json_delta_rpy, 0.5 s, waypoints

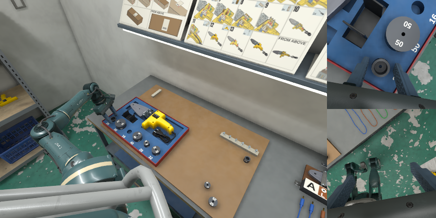R 382 -292 1159, 0 0 -100, 0 -100 0, 110. L 166 679 853, 23 -25 -94, -74 -67 0, 49. Base. Camera 152 -43 1561, 30 64 -71, 89 -46 -4

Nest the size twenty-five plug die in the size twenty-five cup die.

{"left": {"position": {"x": 2.4, "y": -4.3, "z": 31.8}}}
